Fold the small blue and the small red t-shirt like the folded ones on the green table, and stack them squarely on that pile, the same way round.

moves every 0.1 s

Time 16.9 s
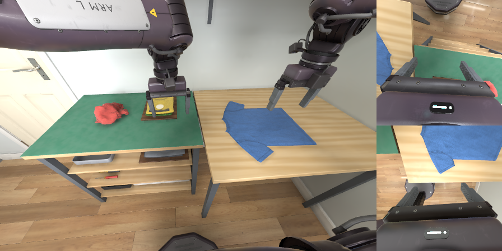C543 R581560337500600500599500515110e595493262 L484571342500600500401500485110e443499276 E491543

R499499499 L499499498
E490489
L499500499 E466464
L499500499 E436433
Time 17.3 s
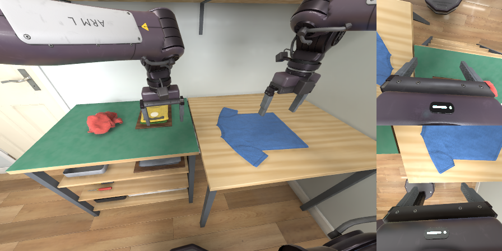C538 R573562342500600500597500523110e592495268 L475573339500600500403500477110e439501270 E487538

E415411
E412408
E431427
hold
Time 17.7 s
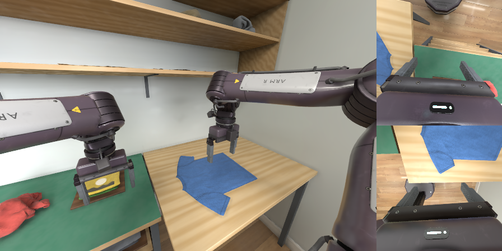C517 R530570358500600500584500554110e573503295 L439582322500600500416500446110e429509245 E467517

R500499498
hold
hold
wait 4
R501499498
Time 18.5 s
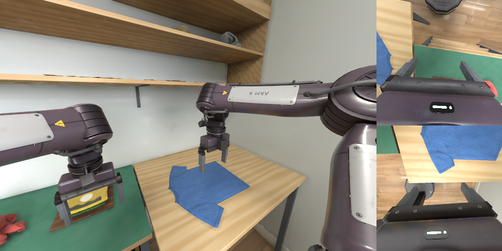C515 R525571358500600500582500557110e570504297 L435583320500600500418500443110e428510242 E465515

R504499499501501501500
R508498499
R511498499500501502500
R513498500500502502500
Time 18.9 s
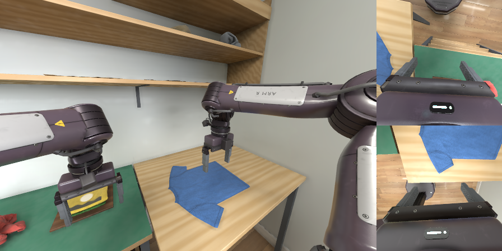C515 R529571359498600500583502556110e573505296 L435583320500600500418500443110e428510243 E465515

R516498500501503503500e510502495
R518499499501503503500
R521500497501502504500
R522502497500502505500
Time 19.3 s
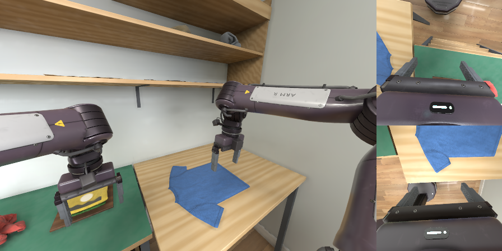C515 R538571359492600502585506553110e581507293 L435583320500600500418500443110e428510243 E465515

R523504497500503505500e518509493
R523506497500503505500e519510492
R521508495500502506500e522514493
R520511493499501507500e523517493
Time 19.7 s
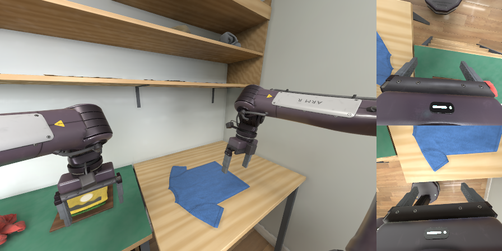C515 R546574358484599502586513550110e591513289 L435583320500600500418500443110e428510243 E465515

R518514492499501508500e523520494
R514517492498500508500
R510520491498498509500
R505522491498497509500
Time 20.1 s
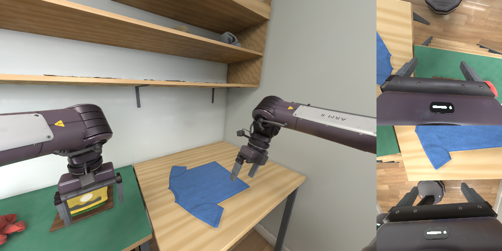C515 R553583355469595498582528550110e601523286 L435583320500600500418500443110e428510243 E465515

R499524490498496509500e519530501
R494525489498495510500e517533503
R488525488498493510500e514533505
R481524488499491510500e511535509
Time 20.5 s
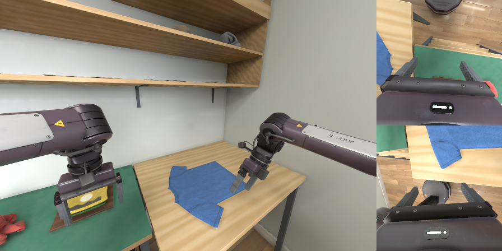C515 R549595350455589492572541556110e609537286 L435583320500600500418500443110e427510243 E465515

R475522487499489510500e507534513
R470520486499488509500e504533515
R466519485500487509500e499532518
R462515484501485508500e497530520
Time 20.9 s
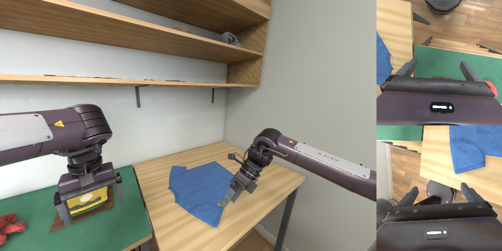C515 R536604345445582481553551568110e611552292 L435583320500600500418500443110e427510243 E465515

R460512483502484507500e492526523
R459509482503483507500e489523524
R459506481504482506500e486518525
R460503479505481505500e483512526
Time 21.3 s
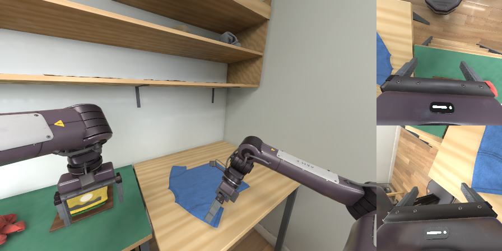C515 R520607338444578471531551580110e607561301 L435583320500600500418500443110e428510242 E465515

R462501478505481504500
R465500479506481502500
R469500479508481501500e479500525 Le502502504
R473498479509482500500e480493521
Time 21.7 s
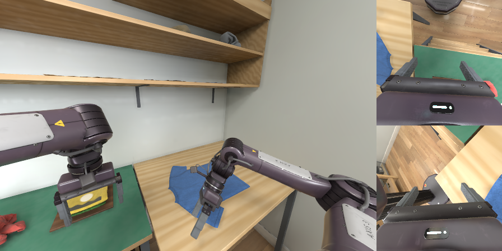C515 R504608329452579463502543590110e599564312 L435583320500600500418500442110e428511242 E465515

R475497479510481499500e479488522
R480499481510482498500e478486519
R486499484510483497500e480484516
R490499487510484497500e481482513
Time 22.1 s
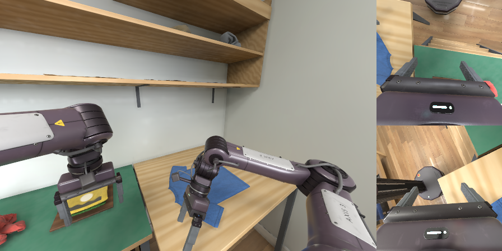C515 R495608321465587464477529593110e590558320 L435583320500600500418500443110e428510243 E465515

R493500489511486496500e481479510
R496500491511487495500e483478508
R499500494511488495500e483477505
R502500497510490495500e486475501
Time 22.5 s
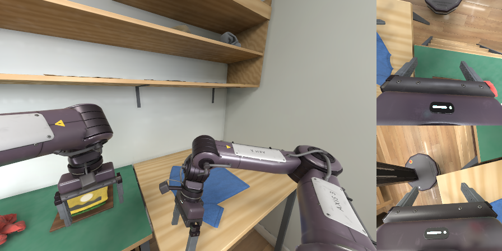C515 R494609318478594474461516590110e583548323 L435583320500600500418500443110e428511243 E465515

R504499499510491494500e488476500
R506498501510492494500e488478499
R506498502509493494500e489478498
R507498503508494495500e491479496
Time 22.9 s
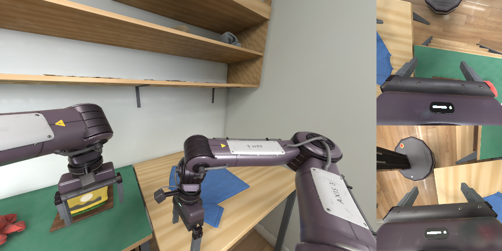C515 R497608320489598486451507587110e578538322 L435583320500600500418500443110e428511243 E465515

R507498503507495495500e493481495
R507498504507496495500e493484496
R507498504506496496500e494486495
R506497503505497497500e495487495
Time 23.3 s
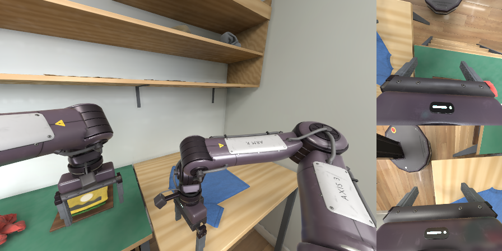C515 R500607322496600495446503584110e576531320 L435583320500600500418500443110e428511243 E465515

R506497503505498497500e496489496
R505498502504498497500e496492497
R503498501502499498500e496494498
R502498500501500499500
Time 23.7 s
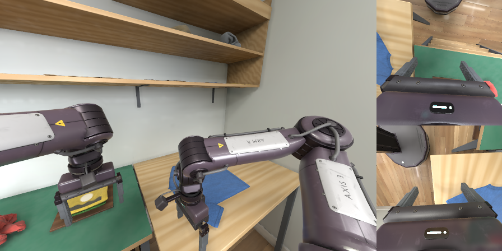C515 R502607323500600499444501583110e575527318 L435583320500600500418500443110e428511243 E465515

hold
hold
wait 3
R499499498
R499498497
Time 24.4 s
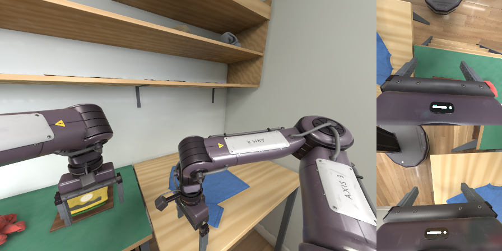C515 R502607323500600499444500583110e575527318 L435583320500600500418500443110e428511243 E465515

hold
hold
R500500499
B500497500
B501490499
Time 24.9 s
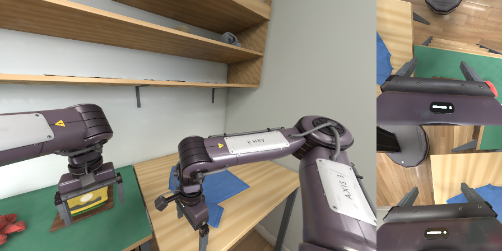C515 R502607323500600499444500583110e575527318 L436583320500600500418500443110e428511243 E465515

B503480498
B504470496
B505462495
B506455495
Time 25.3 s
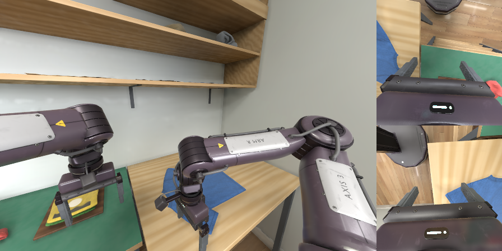C515 R502607323500600500444500583110e578527320 L436583320500600500418500443110e431511245 E465515

B506449495
B506445494
B507444494
B507444494
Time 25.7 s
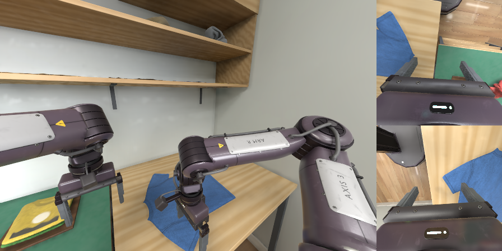C515 R502607323500600499444500583110e575527318 L436583320500600500418500443110e428511243 E465515

B506445494
B506448494
B506453494
B505459495
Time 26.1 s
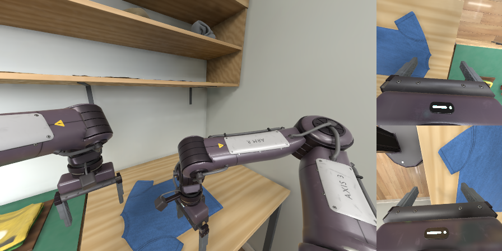C515 R502607323500600499444500583110e574527317 L435583320500600500418500443110e427510242 E465515

B504467496
B503476498
B502486499
B501494499
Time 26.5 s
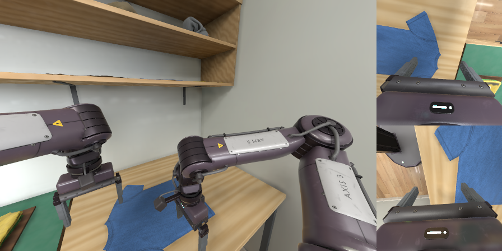C515 R501607322500600499444500583110e574526317 L435583319500600500418500443110e426510241 E465515

B505493498
B512484497
R502500502500500500500 B519473496
B525463494
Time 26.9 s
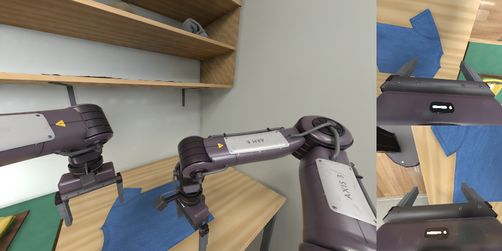C515 R502606324500600500444500583110e576527320 L436583321500600500418501443110e429511245 E465515

B531455493
B534451492
B535450492
B534451492
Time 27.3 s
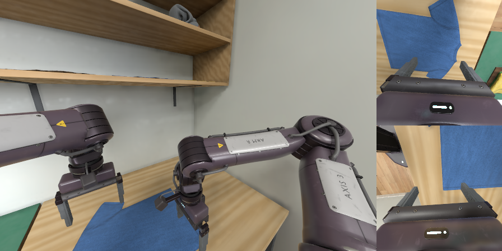C515 R502607323500600499444501583110e575527318 L435583320500600500418500443110e428511243 E465515

B531454492
B527460493
B521469495
B515479496
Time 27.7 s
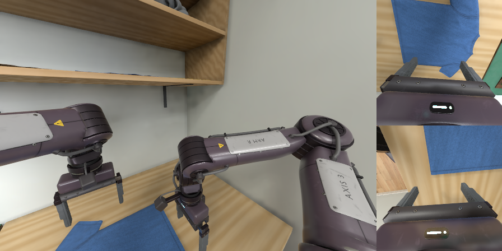C515 R502607322500600499444501583110e574526316 L435583319500600499418499443110e427510241 E465515

B507489498
hold
hold
hold
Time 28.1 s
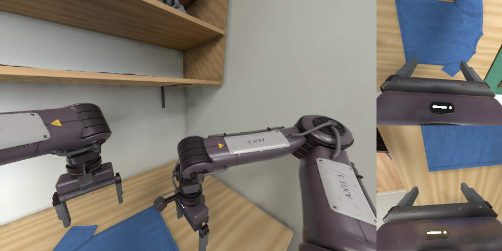C515 R502606322500600500444500583110e575526317 L435583319500600500418500443110e427510241 E465515

hold
hold
hold
hold
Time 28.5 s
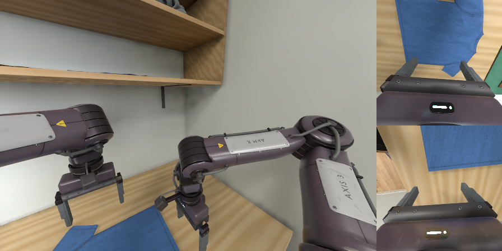C515 R502607323500600499444500583110e575527318 L435583320500600500418500443110e428511243 E465515

hold
R500499498 E503503
E521521
E551551
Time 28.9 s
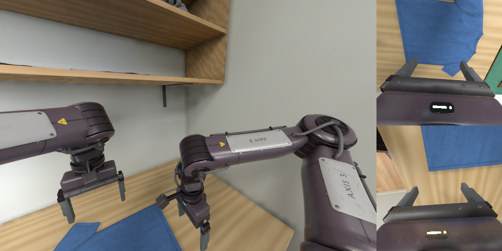C516 R503606323500600500445500583110e576526317 L436582321500600500418500443110e428510244 E466515

L500500499 E583583
E603603
E605606
E587588
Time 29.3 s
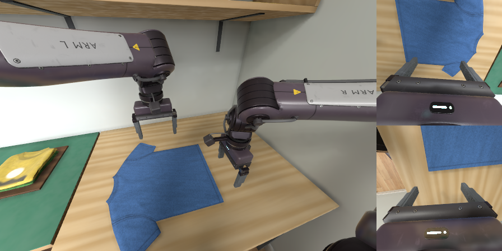C539 R541597316500600500483500598110e606517282 L479573341500600500402500480110e441501273 E489539

E555555
hold
hold
hold
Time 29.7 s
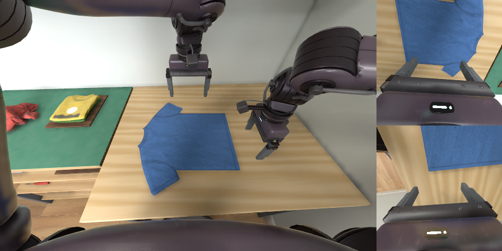C550 R557593310500600500501500600110e614513264 L500569345500600500400500499110e450497285 E500550

hold
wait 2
R499499499
R499494499e499495502 L499495498e503496501
R499486499e499486502 L499486498e503488501
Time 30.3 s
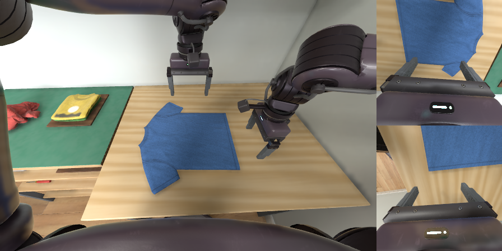C550 R557593309500600500502500600110e614513263 L501569345500600500400500499110e451497285 E500550

R499479499e499480501 L499479499e503482501
R499476499e499478501 L499476499e504480500
R499476499e499479501 L499476498e504480500
R499480499e499480502 L498481499e502482502
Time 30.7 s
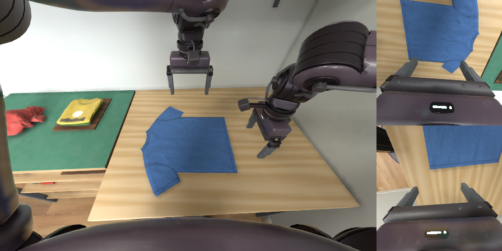C550 R557592309500600500502500600110e614514263 L501568345500600500400500500110e451497285 E500550

R499488499e499485503 L499489499e501487504
L499496499
R499499499
hold
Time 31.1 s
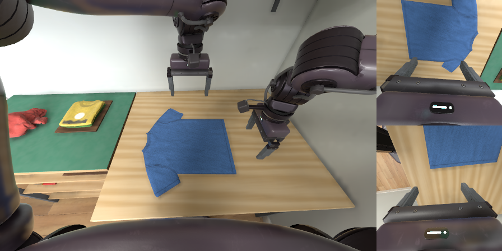C550 R557593309500600500502500600110e614513263 L501569345500600500400500499110e451497286 E500550

hold
hold
R498501498500500500497 L496502493500503500500
R497504497500500500493 L493506488500505500494
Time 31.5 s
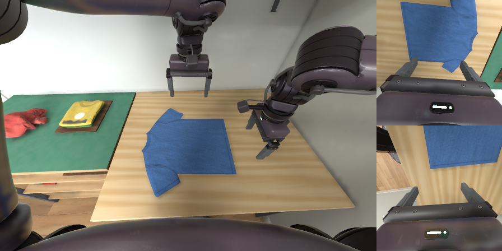C550 R557593309500600500502500600110e614513263 L500570344500600500400500501110e449497285 E500550

R496506497 L492508486500507500500
R495506497500500500489 L491509484500508500490
R495507496 L491510482500509500500
R496508496500500500495 L490512480500510500495
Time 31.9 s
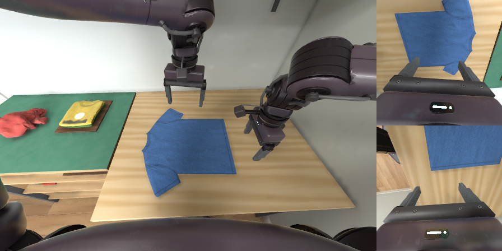C550 R555597308500600499501501600094e614514265 L497575336499600500401499515095e441496285 E500550

R496509496 L490513479500511500500
R495510496500500500494 L489514478500512499495
R494511496 L488515477500513499500
R494511495500500500493 L487517476500513500494e482501497
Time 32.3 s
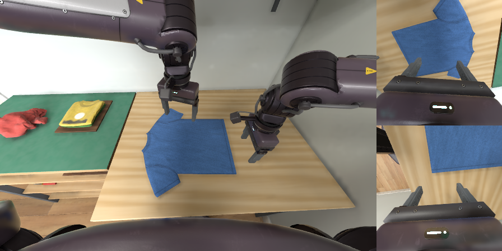C550 R554602307500600499502501600082e614515267 L492581327500600500406500534085e431497285 E500550

R495512496 L488518475500514500500e484501496
R496513496501500500492 L488518474500515500493
R495513496 L488519474500515500500
R494513496500500500493 L487520475500516500494
